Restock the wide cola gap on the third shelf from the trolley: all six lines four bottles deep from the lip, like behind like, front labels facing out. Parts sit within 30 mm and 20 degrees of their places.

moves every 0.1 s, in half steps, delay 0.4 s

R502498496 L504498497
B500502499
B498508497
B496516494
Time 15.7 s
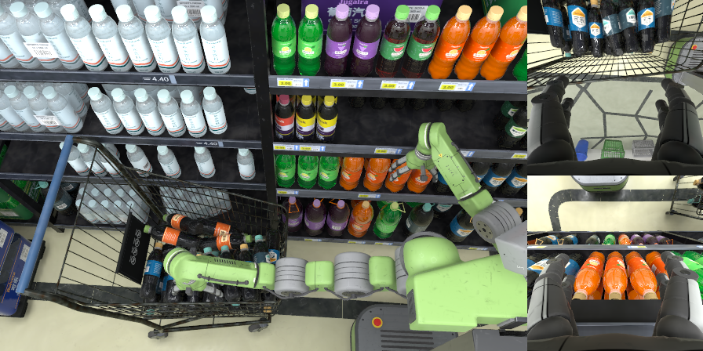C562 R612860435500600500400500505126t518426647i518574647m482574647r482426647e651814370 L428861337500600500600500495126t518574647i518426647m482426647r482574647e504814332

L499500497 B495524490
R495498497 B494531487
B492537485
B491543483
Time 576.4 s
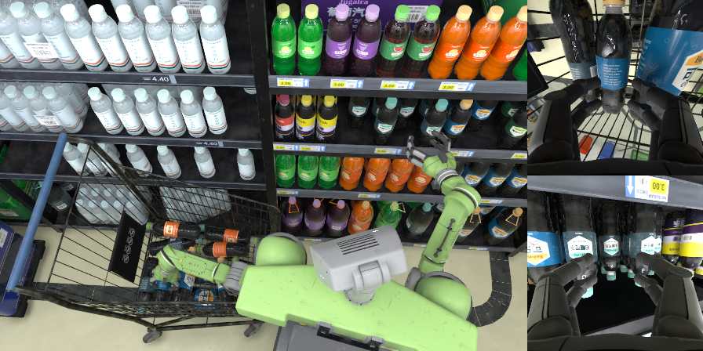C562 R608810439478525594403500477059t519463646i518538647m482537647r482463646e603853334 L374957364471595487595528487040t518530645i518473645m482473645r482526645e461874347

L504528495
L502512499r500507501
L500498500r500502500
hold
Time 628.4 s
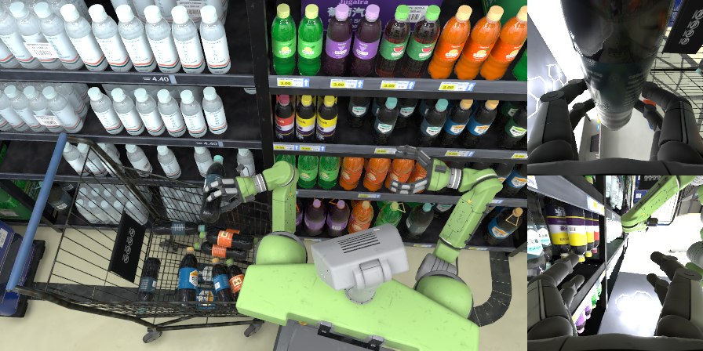C562 R585811415404507527473505404102t518441646i518559647m482558647r482441646e613850343 L440837404404511474514599490052t519534646i518466646m482463646r482536646e497877359

L539554533477540463500i503548479m503551478r503449476
L545550533479542463500i503548479m503551478r503449476
L552548531480542466500i503548479m503551478r503449476
L558546530482544466500i503548479m503551478r503449476
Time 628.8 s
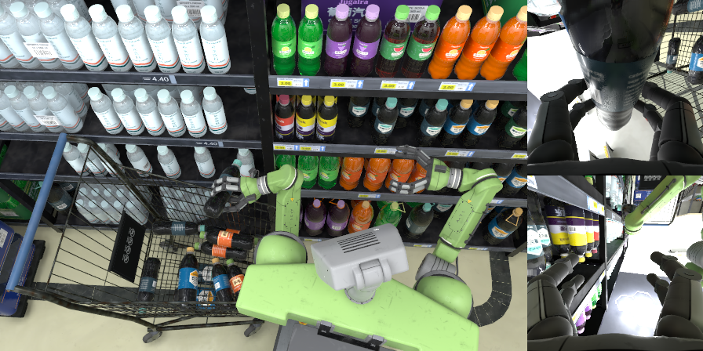C562 R585811415404507527473505404102t518441646i518559647m482558647r482441646e613850343 L444849412406533492534589468052t519534646i518466646m482463646r482536646e498877357

L564544530485546465500i503548479m503551478r503449476
L569542527488546461500i503548479m503551478r503449476
L578538525490544460500i503548479m503551478r503449476
L589532522493544459500i503548479m503551478r503449476
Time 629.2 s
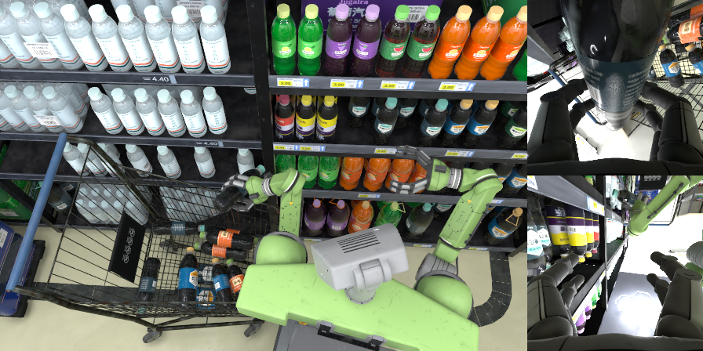C562 R585811415404507527473505404102t518441646i518559647m482558647r482441646e613850343 L456863421420559514540569440052t519534646i518466646m482463646r482536646e498877354

L598524520497544458500i503548479m503551478r503449476
L603518518500542454500i503548479m503551478r503449476
L610512513500538452500i503548479m503551478r503449476
L616504509501536451500i503548479m503551478r503449476
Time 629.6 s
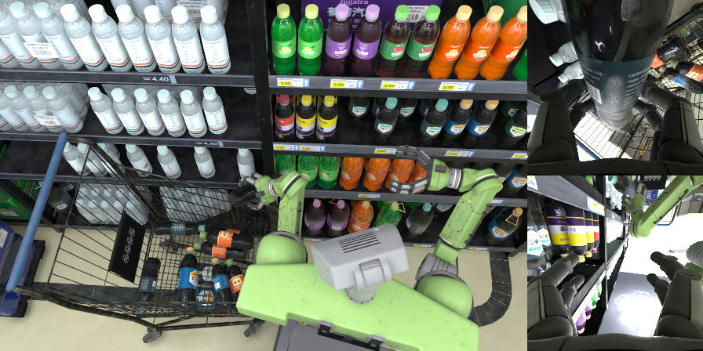C562 R585811415404507527473505404102t518441646i518559647m482558647r482441646e613850343 L469872427442577528534554423052t519534646i518466646m482463646r482536646e498876353

L621494506500534448500i503548479m503551478r503449476
L622484500498532446500i503548479m503551478r503449476
L621476496496532445500i503548479m503551478r503449476
L622468492494532445500i503548479m503551478r503449476
